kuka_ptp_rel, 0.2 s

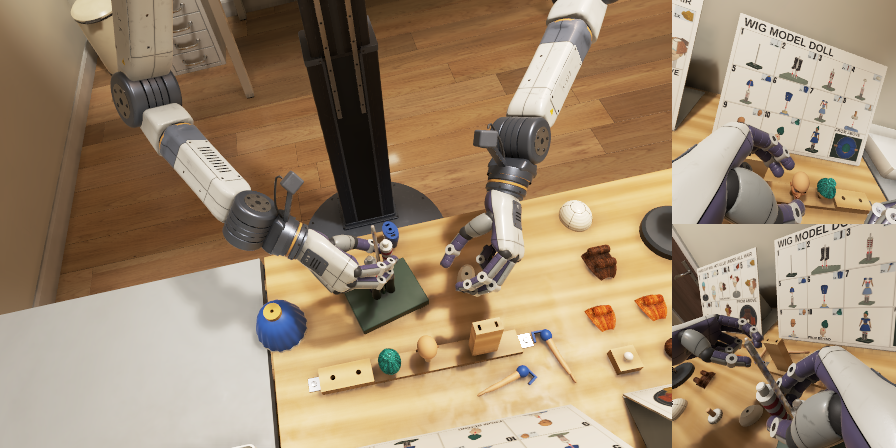R joints 4 25 -32 93 75 -37 8, 443 -20 140, -22 80 -56, 97 24 -3, 13, tips 15 32 124, 24 60 126, 6 60 125, -10 43 57, -22 41 51. L joints 6 36 -43 99 7 -19 94, 505 82 154, 22 -79 -57, -97 -26 -1, 32, tips 15 -24 125, 24 -70 125, 7 -70 125, -10 -41 66, -22 -39 59. Torso joints 866. Base. Camera 855 -56 861, -57 -3 -82, 16 97 -15

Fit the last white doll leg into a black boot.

R: PTP_REL {A1 -0.01, A2 -0.02, A3 0.05, A4 -0.36, A5 0.44, A6 0.04, A7 -0.58}
R: GRIP(0.0)
L: GRIP(32.2)
